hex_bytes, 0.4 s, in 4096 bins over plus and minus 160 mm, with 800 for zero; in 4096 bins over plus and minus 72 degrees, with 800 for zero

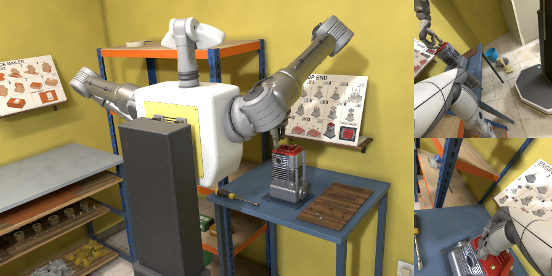R 247 575 1568, 0 100 0, 11 0 99, 0, tips 18 41 123, 19 62 124, 7 47 80, -11 44 71. L -192 701 1605, 0 100 0, -93 0 36, 74, tips 9 10 133, 16 -112 134, 6 -47 81, -11 -43 72. Base. Camera 817, -2 31 95, 100 8 0

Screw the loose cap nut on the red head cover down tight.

7FC8038017F97F9B52FFF8068157F080B7C67DF8048057DD8007FE7DA801802801800800800498800800800800800800800800800800800800800800800
